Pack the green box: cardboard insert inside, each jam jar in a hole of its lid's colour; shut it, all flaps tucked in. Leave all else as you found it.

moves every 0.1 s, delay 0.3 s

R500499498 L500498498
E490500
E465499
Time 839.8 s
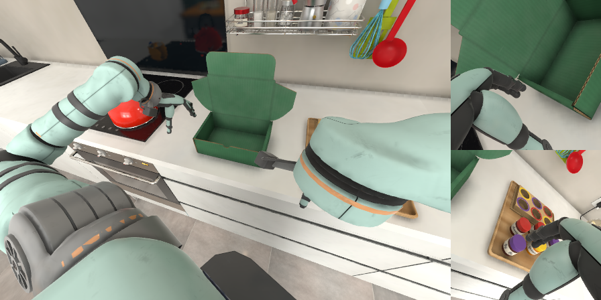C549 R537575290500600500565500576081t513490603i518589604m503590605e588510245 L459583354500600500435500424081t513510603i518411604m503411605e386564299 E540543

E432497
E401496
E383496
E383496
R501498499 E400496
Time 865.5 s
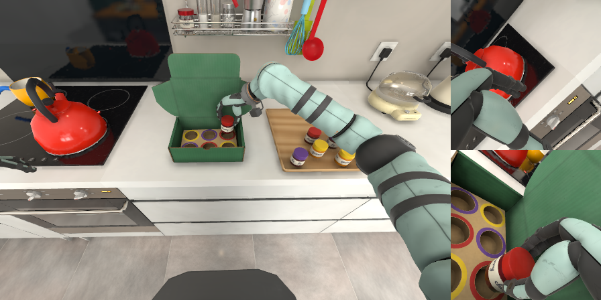C549 R503593362490599506413488548036t512514604i517563605m503563605e582569302 L386583294500600500502500400081t513510603i518411604m503411605e368564203 E498542

R501507499t500505500i500497500m500499500
Rt500499500i500501500m500501500
Rt500499500
Rt500498500i500501500m500502500
R501499499t500498500i500502500m500502500
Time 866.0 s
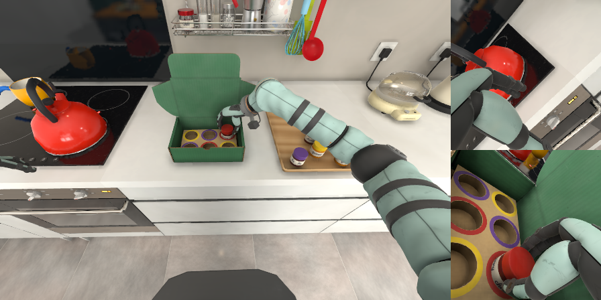C549 R503602362490599506413488548037t512514605i518564606m503563606e582573301 L386583294500600500502500400081t513510603i518411604m503411605e368564204 E498542

Rt500495500i500505500m500505500
Rt500496500
Rt500498500
hold
Rm500501500
hold
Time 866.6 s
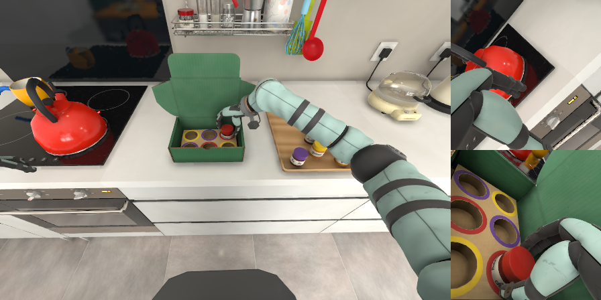C549 R503602362490599506413488548049t512508605i518570606m503569605e582574301 L386583294500600500502500400081t513510603i518411604m503411605e368564204 E498542

hold
R501479497t501497500i500503500m500503500
R503461495
R513461491500501500500
R525470486500502500500t500499500
R539484481500502500500
R548496477500503500500
R551501475499503500500e544504472
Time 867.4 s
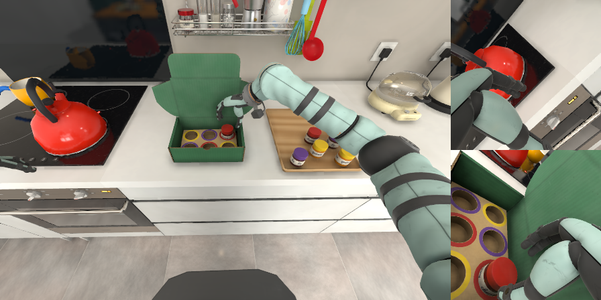C549 R505590360490599506414488549054t513506605i518573606m503572605e585567302 L386583294500600500502500400081t513510603i518411604m503411605e368564204 E498542

R551502475499503500500
R551503476499504500500
R551503475499503500500
R552503475499503500500
R551503476500503500500
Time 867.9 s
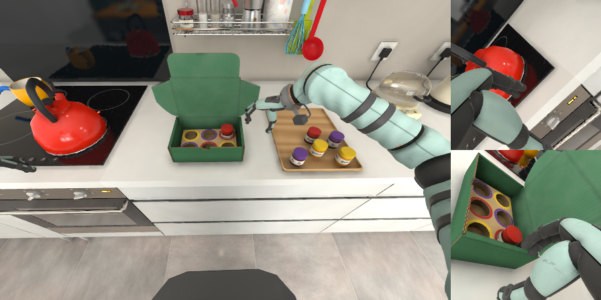C549 R529587348490599507417488554055t513505605i518573606m503573605e607566289 L386583294500600500502500400081t513510603i518411604m503411605e368564204 E498542

R543504479500503500500
R534506483
R520510490499501499500
R507511497
R501507500
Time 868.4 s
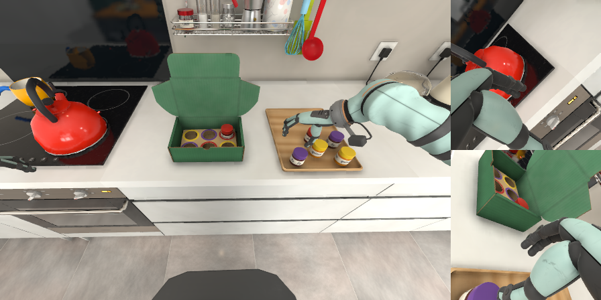C549 R557589335490599508420487559055t513505605i518573606m503573605e628560263 L386583294500600500502500400081t513510603i518411604m503411605e368564204 E498542

hold
hold
hold
hold
hold
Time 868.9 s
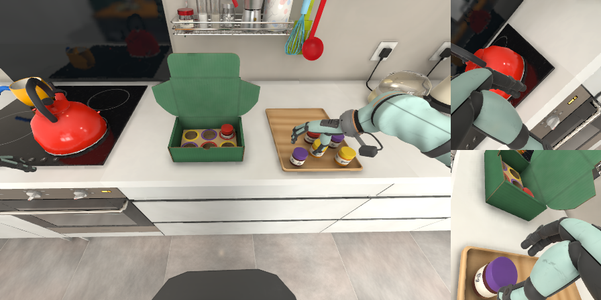C549 R560593333491599507421488560055t513505605i518573606m503573605e629561261 L386583294500600500502500400081t513510603i518411604m503411605e368564204 E498542

hold
R499499499
hold
hold
hold
R501507499
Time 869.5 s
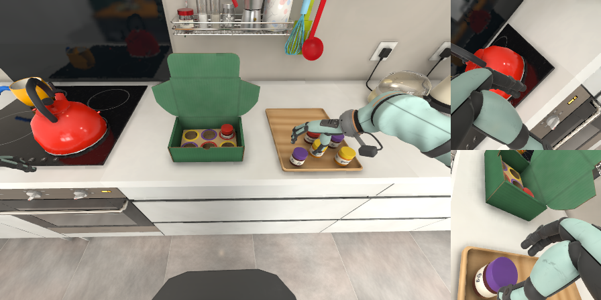C549 R560593333491599507421488560055t513505605i518573606m503573605e628561261 L386583294500600500502500400081t513510603i518411604m503411605e368564204 E498542

R501516499t500502500i500498500m500497500
R501519499t500508500i500493500m500495500
R501516499500501500500t500505500i500491500m500495500
R500509499t500504500i500496500m500495500
R500502499t500504500i500496500m500495500
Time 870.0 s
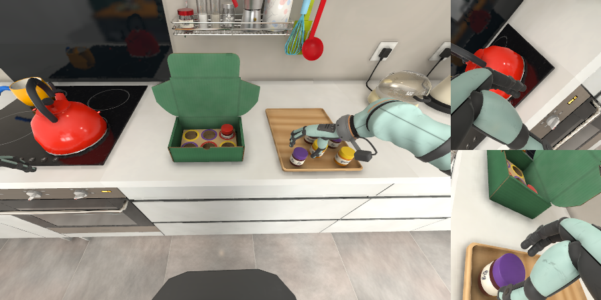C549 R560598333491599507421488560053t513506605i518572606m503571605e628563261 L386583294500600500502500400081t513510603i518411604m503411605e368564204 E498542

Ri500500499
Ri500496500
Rt501517497i499487498m500495499
Rt502530491i499479495m500490497
Rt502530491i499480495
Rt502522494i500485496m501493498
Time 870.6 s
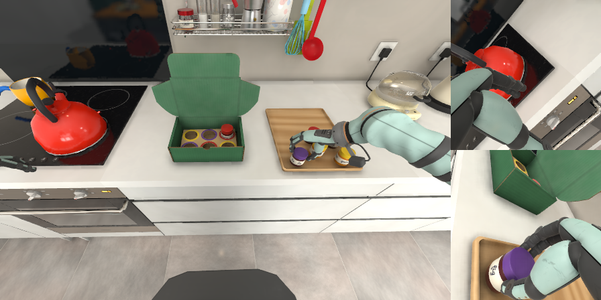C549 R560602333491599507421488560040t513513605i518565605m503565606e628566260 L386583294500600500502500400081t513510603i518411604m503411605e368564204 E498542

R500495499t501514498i500489498m501496499
R500480499
R500464499t501514497i499490498
R499457499
R495458500
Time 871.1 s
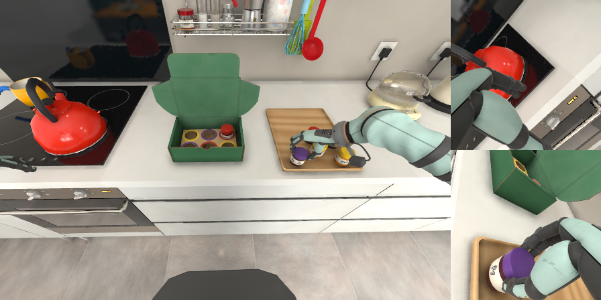C549 R560601333491599507421488560036t513515604i518563605m503563605e628565260 L386583294500600500502500400081t513510603i518411604m503411605e368564204 E498542

R482466505500498501500
R468476511500497501500
R458487515500496500500
R453496516500496500500
R451499515501496500500
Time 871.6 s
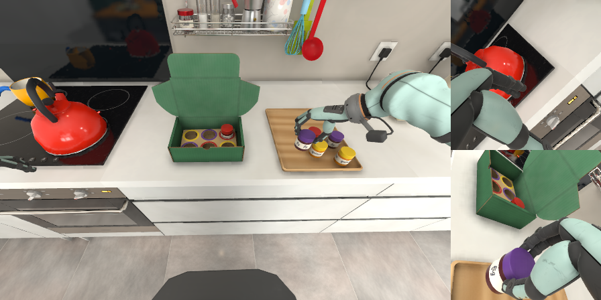C549 R556582335490599507420488559037t513514604i518563605m503563605e627556266 L386583294500600500502500400081t513510603i518411604m503411605e368564204 E498542

R451499515501496500500
R452500515501496501500e461510534
R452500515501496501500e459509530
R452500515501497501500e457505528
R452500515501497501500
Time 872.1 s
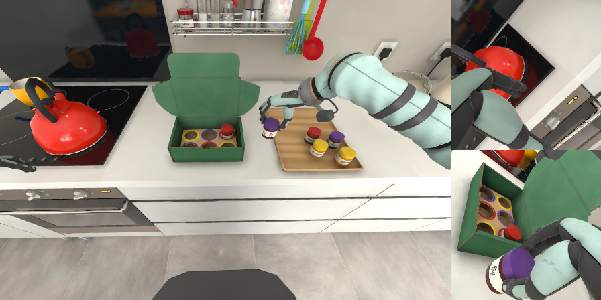C549 R531579343491599506416489553037t513514604i518563605m503563605e611560287 L386583294500600500502500400081t513510603i518411604m503411605e368564204 E498542

R452501516501496500500
R453500516501496500500
R458500513501497501500
R466499511501497501500
R476499508
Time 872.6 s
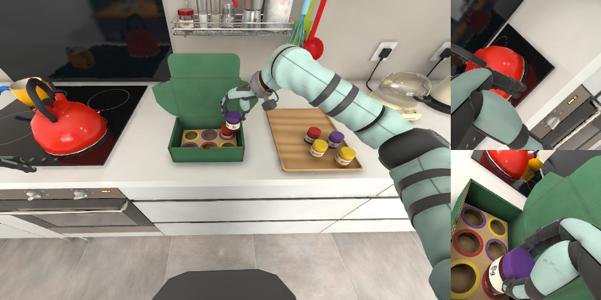C549 R504580353490599505412489547037t513514604i518563605m503563605e587562302 L386583294500600500502500400081t513510603i518411604m503411605e368564204 E498542

R485499505500499501500
R493499502
hold
hold
R502498499501500500500
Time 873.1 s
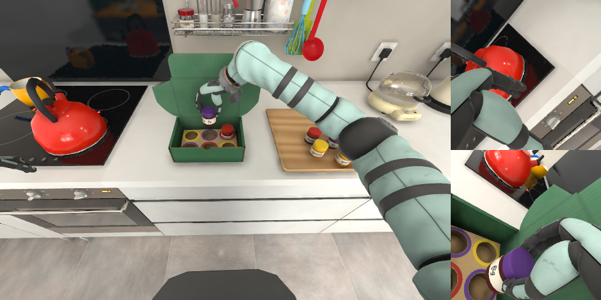C549 R487580359490599505410489542037t513514604i518563605m503563605e570560307 L386583294500600500502500400081t513510603i518411604m503411605e368564204 E498542

hold
R501501499
R501512502
R501524505
R501529503
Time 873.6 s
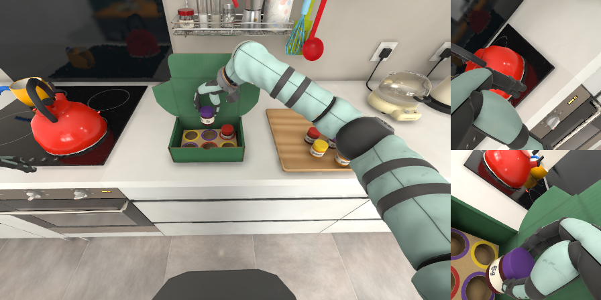C549 R486580359490599505410488542037t513514604i518563605m503563605e569560307 L386583294500600500502500400081t513510603i518411604m503411605e368564204 E498542

R502529500
R502524499
R501517499
R501514499
R501513498t502511498i500493499m500497499
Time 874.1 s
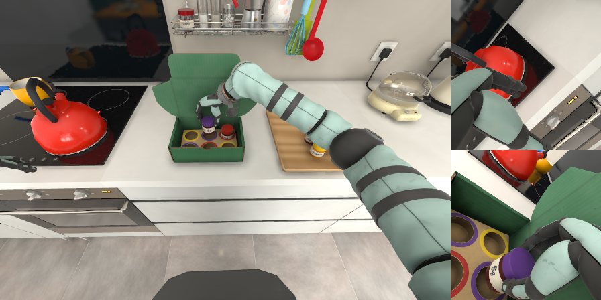C549 R487595361490599505410488542037t513514604i518563605m503563605e569569305 L386583294500600500502500400081t513510603i518411604m503411605e368564203 E498542

R501507498t501504500i500498500m500499500
Rt500499500i500501500m500501500
R501499499i500501500m500501500
Rt499498500i500502500m500502500
Rt500498500i500502500m500503500
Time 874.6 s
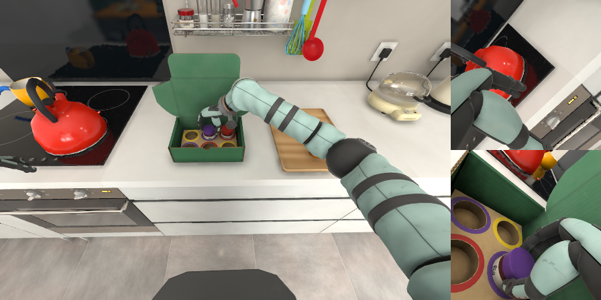C549 R487602361489599505410488542037t513514604i518564605m503563605e569572304 L386583294500600500502500400081t513510603i518411604m503411605e368564204 E498542

Rt500495500i500505500m500505500
Rt500497500
hold
hold
hold
hold
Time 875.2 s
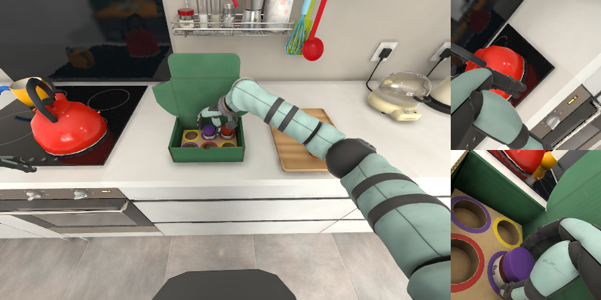C549 R486602361490599505410488542049t513508604i518570606m503570605e569572304 L386583294500600500502500400081t513510603i518411604m503411605e368564204 E498542

hold
R501480498t500498500i500502500m500503500
R503462496t500497500i500503500
R512460494500501500500m500503500
R524468493
R538482491500502500500
R548495490500503500500
R553500490499503501500
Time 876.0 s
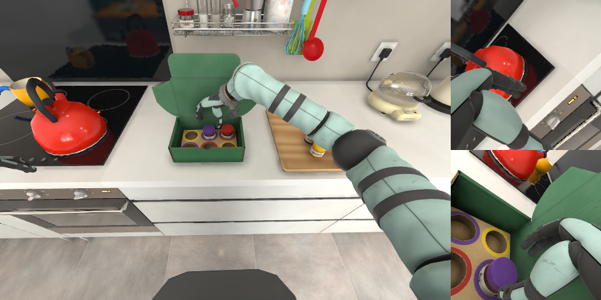C549 R490588359490599506410488543054t513506604i518573606m503573605e575565305 L386583294500600500502500400081t513510603i518411604m503411605e369564204 E498542

R553501490499503501500
R553501489499504500500
R552501489499504499500
R553501489500503499500
R553502490500503500500
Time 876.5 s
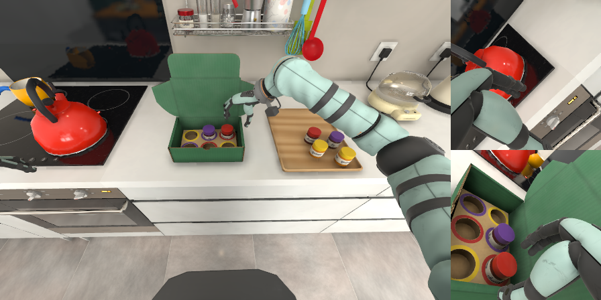C549 R513586355489599506413487547055t513506604i518573606m503573605e593566298 L386583294500600500502500400081t513510603i518411604m503411605e368564204 E498542

R553502490499503500500
R553501490499503500500
R553501490500503500500
R553501489500503500500
R552501489499503499500
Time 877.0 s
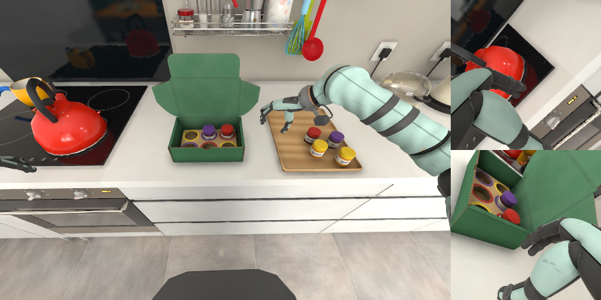C549 R541587349490599507416488553055t513506604i518573606m503573605e613565283 L386583294500600500502500400081t513510603i518411604m503411605e368564204 E498542

R551501490499503499500
R544503491500503500500
R534506493500503500500e509502480
R519509496e503505491
R506510499
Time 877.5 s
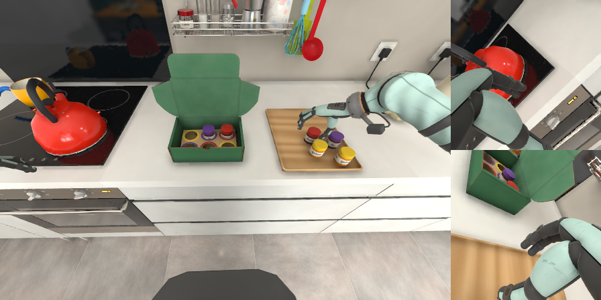C549 R569588344490599507419488558055t513506604i518573606m503573605e626561266 L386583294500600500502500400081t513510603i518411604m503411605e368564204 E498542

R500506499
hold
hold
hold
R500508499
